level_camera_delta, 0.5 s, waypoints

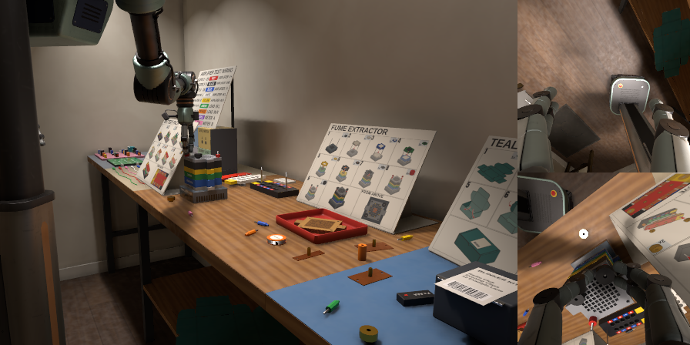R -256 174 1426, 0 100 0, -3 0 100, 27, tips 0 -23 146, 12 21 147, -12 21 146. L -759 129 1278, 0 100 0, 99 0 -14, 126, tips 0 75 145, 12 -74 147, -12 -74 147. Base. Camera 350, 0 18 98, 100 0 0

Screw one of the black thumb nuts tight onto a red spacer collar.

R501500502500367500499t500501500i500500500m500500500 L500500500500500500500 B500500500
